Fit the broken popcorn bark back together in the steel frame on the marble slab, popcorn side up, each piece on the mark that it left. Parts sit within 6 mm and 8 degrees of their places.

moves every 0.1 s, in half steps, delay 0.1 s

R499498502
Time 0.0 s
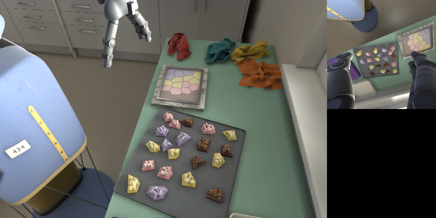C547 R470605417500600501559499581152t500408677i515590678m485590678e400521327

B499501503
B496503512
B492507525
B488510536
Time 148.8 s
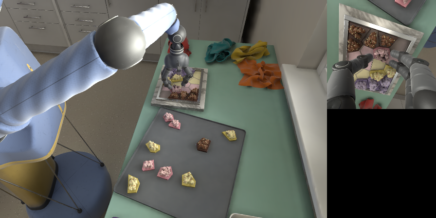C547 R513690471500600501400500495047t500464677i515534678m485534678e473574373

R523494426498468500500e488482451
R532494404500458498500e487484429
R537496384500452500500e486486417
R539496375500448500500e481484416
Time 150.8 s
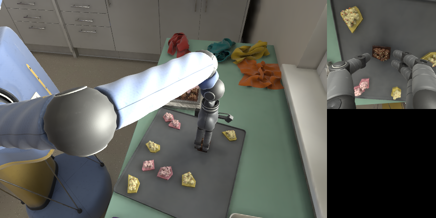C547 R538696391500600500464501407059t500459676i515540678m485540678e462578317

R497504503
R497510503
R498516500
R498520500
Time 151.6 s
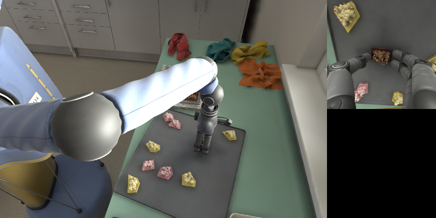C547 R538702391500600500464501407055t500461677i515538678m485537678e464581317

Rt500500499i500500499m500499500
Rt500502499i500500499m500498499
Rt500506498i500498499m500496498
Rt500508498i500495499m500494498
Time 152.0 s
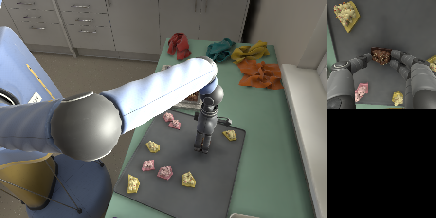C547 R538702391500600500464501407049t500463677i515534678m485535679e464581317

R496492501
R496484501t500508498i500494498m500492498
R497466503500502500500i500494499
R496450507500506500500
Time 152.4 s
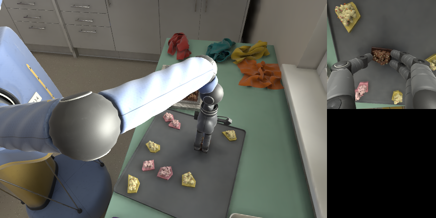C547 R538700391500600501464501407047t500464676i515533678m485534678e463580317

R492440516500516500500
R486440526500528500500
R477456541498544500500e501488520
R470474553498558500500e508498525
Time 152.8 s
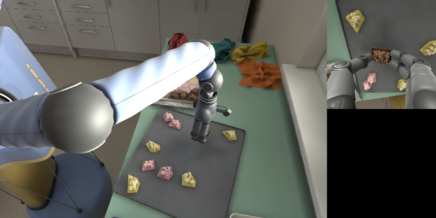C547 R536688395501600501448501414047t500464676i515533678m485534678e461576318

R464486564500568500500e516510525
R461494569500574500500e521516526
R460498570500576502500e524518529
R460498572500578502500e524520531
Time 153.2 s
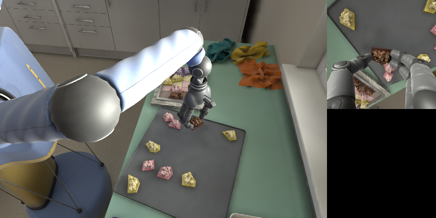C547 R528686409501600500412501452047t500464676i515533678m485534678e463576323

R460498572500580500500e525520533
R458500572500580500500e523520534
R460496572500578500500e521518536
R460496570500578502500e522520540
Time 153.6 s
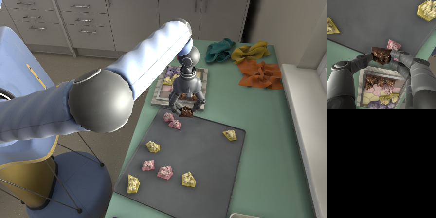C547 R520686425501600500401501512047t500464676i515533678m485534678e468579330

R460498572502578501500e522520540
R460498572500578500500e521520542
R460498570500578500500e518514547
R461498567500576500500e507490552
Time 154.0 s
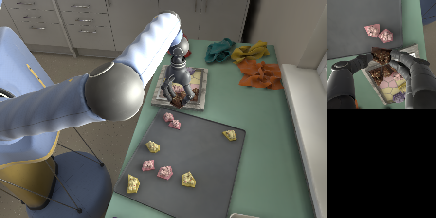C547 R511686441500600500425500566047t500464676i515533678m485534678e473582340

R462496565500572500500e504486550
R462496565502570500500e498480552
R462500565502572501500e498484552
R465498560500568502500e500488549
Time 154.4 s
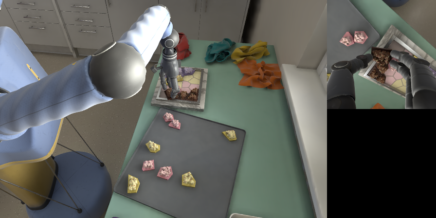C547 R504686456500600500472500596047t500464676i515533678m485534678e473578352

R471500550500556500500e491476546
R480506536502540500500e488474534
R485514524502526500500e493486522
R492520510502514500500e501502512
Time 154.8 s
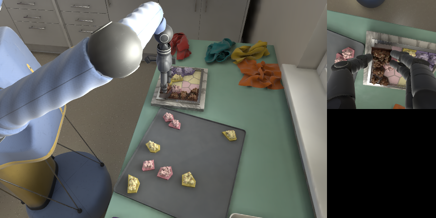C547 R499687465500600500511500599047t500464676i515533678m485534678e471573363

R495522505
R498518500
R498508500
R497502503
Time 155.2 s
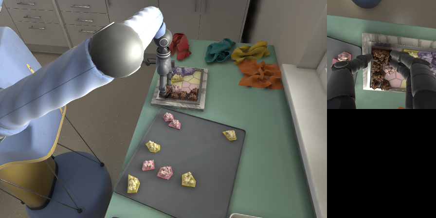C547 R498692466500600501515499599047t500464676i515533678m485534678e472574365

hold
hold
hold
R498504500499498502500
R497510503499496502500
